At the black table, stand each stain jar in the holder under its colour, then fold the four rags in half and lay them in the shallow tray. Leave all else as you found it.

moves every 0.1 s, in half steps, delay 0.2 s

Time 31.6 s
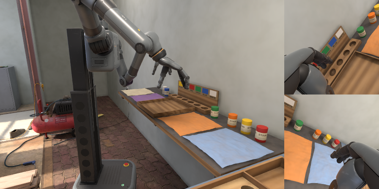C514 R535538449501600500600499498096t517487622i529606624m506607625r482607621e439439447 L534540566500600500400500503096t517513622i529394623m506393625r482393621e468559606

hold
B505500500
B517500500
B533500500
B545500500
B551500501
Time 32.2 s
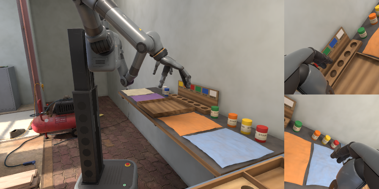C514 R538537449502600500600498498096t517487622i529606624m506607625r482607621e442439447 L537539565500600500400500503096t517513622i529394623m506393625r482393621e471559606

B551500501
B544500500
B532500500
B516500500
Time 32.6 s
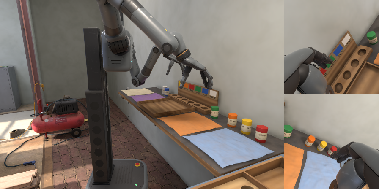C514 R563539449500600500600500499096t517487622i529606623m506607625r482607621e463439446 L562540565499600500400499503096t517513622i529394623m506393625r482393621e492559606

hold
hold
hold
hold
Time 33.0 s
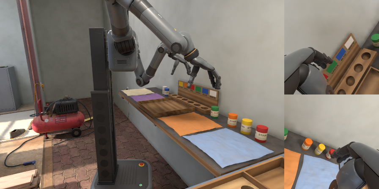C514 R568538448500600500600500499096t517487622i529606623m506607625r482607621e472439446 L567540565499600500400499503096t517513622i529394623m506393625r482393621e501559605

hold
hold
hold
hold
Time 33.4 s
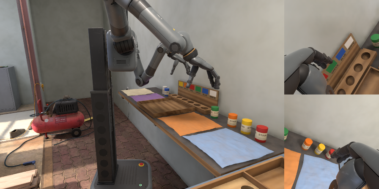C514 R568538448501600500600499498096t517487622i529606623m506607625r482607621e471439446 L567540565500600500400500503096t517513622i529394623m506393625r482393621e500559605

hold
Lr500504501
Lr502523500
Lr505557482
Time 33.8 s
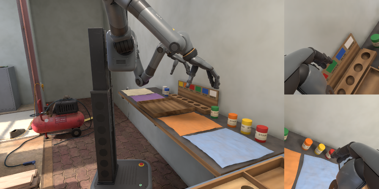C514 R568538448501600500600499498096t517487622i529606623m506607625r482607621e472439446 L567540565500600500400500503096t517513622i529394623m506393625r482393621e500559605

Lr505561457
Lr503542450
hold
hold
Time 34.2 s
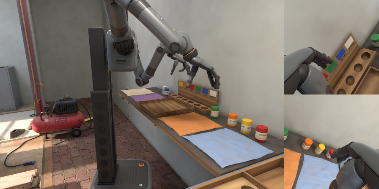C514 R568538448501600500600499498096t517487622i529606623m506607625r482607621e472439446 L567540565500600500400500503096t517513622i529394623m506393625r487455594e500559605

Lr500500494
Lr500499496
Rr500497501
Rr502477499
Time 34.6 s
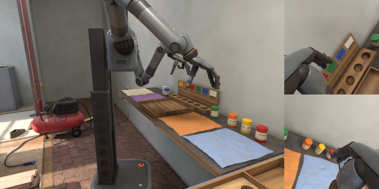C514 R568538448501600500600499498096t517487622i529606623m506607625r482607621e472439446 L567540565500600500400500503096t517513622i529394623m506393625r487461569e500559605

Rr505443481
Rr505439456
Rr503459450
hold
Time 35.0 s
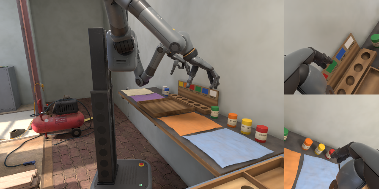C514 R568538448501600500600499498096t517487622i529606623m506607625r486566614e472439446 L567540565500600500400500503096t517513622i529394623m506393625r487460567e500559605

hold
Rr500500494
hold
L501508507501504503500
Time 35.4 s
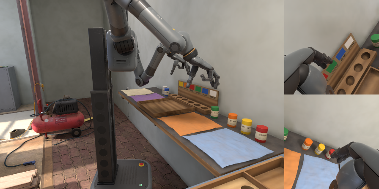C514 R568538448501600500600499498096t517487622i529606623m506607625r487540570e472439446 L567540565500600500400500503096t517513622i529394623m506393625r487460567e500559605

Rr500500499 L505522521503510506500
L509538537504518509500e478508520
L509554555504526514500e465510526
L505568574505532516500e452510538
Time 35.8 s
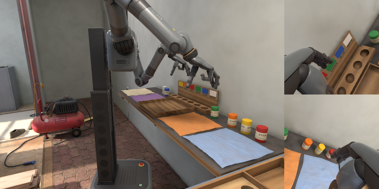C514 R568538448501600500600499498096t517487622i529606623m506607625r487540567e472439446 L567543568496600502400496508096t517513622i529394623m506393625r487460567e499559607

L501576590504538514500e443508546
L493580605501542510500e431506551
L482578616498544504500e423502554
L474570623496544498500e419494556
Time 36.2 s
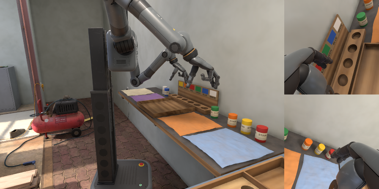C514 R568538448501600500600499498096t517487622i529606623m506607625r487540567e472439446 L568558585487599507407485534096t517513622i529394623m506393625r487460567e490561615

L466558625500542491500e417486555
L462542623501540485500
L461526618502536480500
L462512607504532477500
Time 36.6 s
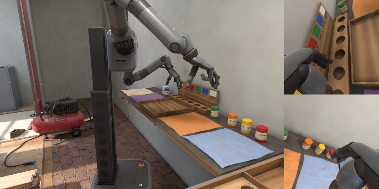C514 R568538449501600500600499499096t517487622i529606623m506607625r487540567e472439446 L562573612493599510423488562096t517513622i529394623m506393625r487460567e472560627

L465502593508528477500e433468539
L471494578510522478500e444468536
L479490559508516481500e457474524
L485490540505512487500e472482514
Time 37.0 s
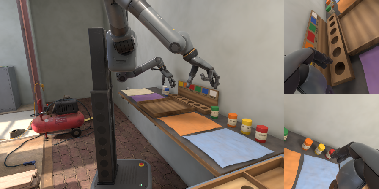C514 R568538448501600500600499499096t517487622i529606623m506607625r487540567e472439446 L555575634512599512438498579096t517513622i529394623m506393625r487460567e456554636

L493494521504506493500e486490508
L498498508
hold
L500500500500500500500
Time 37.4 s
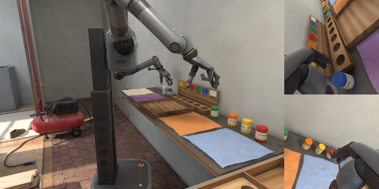C514 R568538448501600500600499499096t517487622i529606623m506607625r487540567e472439446 L553573641522597514444500583096t517513622i529394623m506393625r487460567e449550640

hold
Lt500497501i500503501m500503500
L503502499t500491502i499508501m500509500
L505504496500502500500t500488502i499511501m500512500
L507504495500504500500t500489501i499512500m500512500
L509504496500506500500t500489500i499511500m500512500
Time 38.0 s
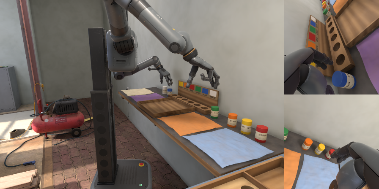C514 R568538448501600500600499498096t517487622i529606623m506607625r487540567e472439446 L553573641522597514444500583092t517508623i528400625m506399625r487460567e449550640

L512506495t500499500i500501500m500501500r500500499
L510508494500504500500t500492500i500504500m500504500r500500498
L510508494500506500500t500498500m500503500r500500499
L510506494500506500500t500497500i500502500m500503500
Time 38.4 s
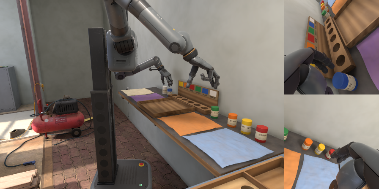C514 R568538448501600500600499498096t517487622i529606623m506607625r487540567e472439446 L556575640522597514447500585072t517498624i528409625m506409625r487460567e451550641

L509506496500504500500t500490500i500505500m500507499r500500498
L509506496500504500500t500500499i500501500m500501500r500500501
L512506495500504500500t500493500i500505500m500504500r500500499
L512506495500504500500t500504500i500499500m500498501r500500502
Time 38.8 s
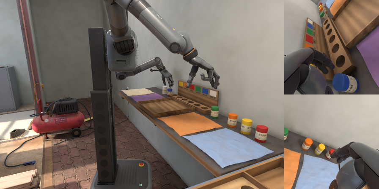C514 R568538448501600500600499498096t517487622i529606623m506607625r487540567e472439446 L558576639522597513451500587060t517491624i527414625m506414624r487460565e453550642

L509506496500506500500t500503500
L509506496m500498500
L506504497500502500500
L504502497500502500500
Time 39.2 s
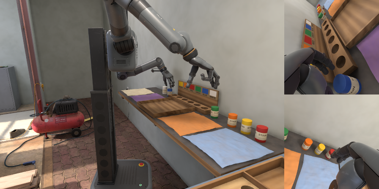C514 R568538448501600500600499498096t517487622i529606623m506607625r487540567e472439446 L560578638523597512454500589062t517492624i527414625m506414625r487460567e456551643

hold
hold
L500502500
L503506499
L504512497
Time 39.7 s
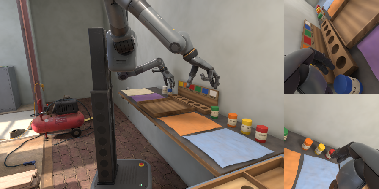C514 R568538448501600500600499498096t517487622i529606623m506607625r487540567e472439446 L561578637523597512455500589064t517494624i527414625m506413625r487460567e457551643

L504520497501500498500
L503526499
L503528499
L500526500
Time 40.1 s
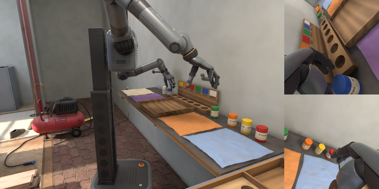C514 R568538448501600500600499498096t517487622i529606623m506607625r487540567e472439446 L562581637523597512455500589064t517494624i527414625m506413625r487460567e457551643

L500520500
L500514500
hold
hold
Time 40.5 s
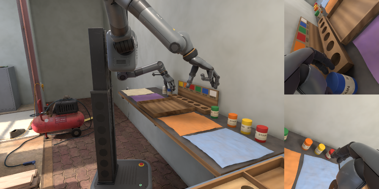C514 R568538448501600500600499498096t517487622i529606623m506607625r487540567e472439446 L562586637524596512455500589064t517494624i527414625m506413625r487460567e457552642

hold
Lt500495500i500505500m500505500
hold
Lt500495500m500505500
Lt500496500i500505500m500505500
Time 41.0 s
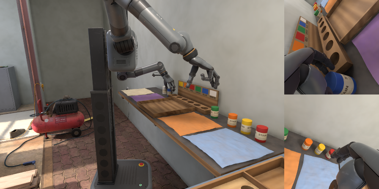C514 R568538448501600500600499498096t517487622i529606623m506607625r487540567e472439446 L562587637524596512455500589060t517492624i527416625m506415625r487460567e456552641

Lt500496500i500505500m500505500
Lt500496500i500505500m500505500
Lt500496500i500505500m500505500
Lt500496500i500505500m500505500
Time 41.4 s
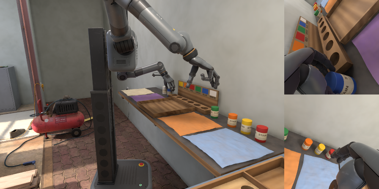C514 R568538448501600500600499498096t517487622i529606623m506607625r487540567e472439446 L562587637524596512455500589049t517487624i526422625m506421625r487460567e456552641

Lt500496500i500505500m500505500
Lt500496500i499505500m500505500
Lt500501500i500501500m500505500
Lt500497499i500502499m500501499
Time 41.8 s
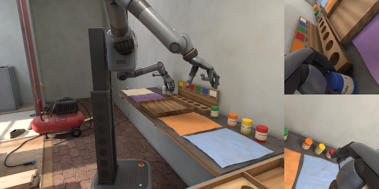C514 R568538448501600500600499498096t517487622i529606623m506607625r487540567e472439446 L562587637524596512455500589040t517483624i526427625m506427625r487460567e456552641

Lt500489499i500505499m500503499r500500498
Lt501482497i499508499m500506498r500500497
Lt501486498i499506499m500505498
Lt501486498i499508499m500507498r500500497
Lr500500497
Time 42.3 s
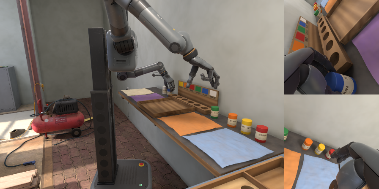C514 R568538448501600500600499498096t517487622i529606623m506607625r487540567e472439446 L562587637524596512455500589037t517482624i526428625m506428625r487460565e456552641

Li499509498r500500497
Lt502485497r500500497
hold
Lm500507498r500500497
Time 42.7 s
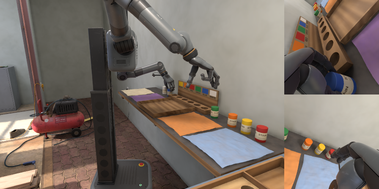C514 R568538448501600500600499498096t517487622i529606623m506607625r487540567e472439446 L562587637524596512455500589037t516482624i526428625m506429624r487460561e456552641

L500492500t502484497
L500476500r500499498
L499456497t502483497e507500504
L499440490i499509498r500499499e509500505
L501442473499500502500t502481496i499510498m500508497r500499499e513502505
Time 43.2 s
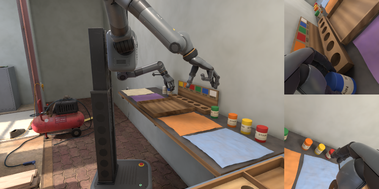C514 R568538448501600500600499498096t517487622i529606623m506607625r487540567e472439446 L562585637524596512455500589037t517482624i526428625m506429624r487460558e457551642

L507458449t502480496m500509497r500499499
L518478434r500499499
L525490429
L528498429
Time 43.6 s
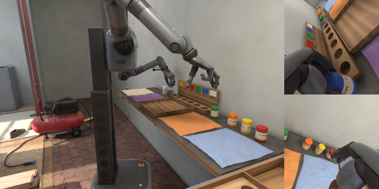C514 R568538448501600500600499498096t517487622i529606623m506607625r487540567e472439446 L562574631523597512455500589036t517482624i526428625m506429624r487458557e459552643

L528498429
L528498429e536514481
L528500429e536516476
L528500429
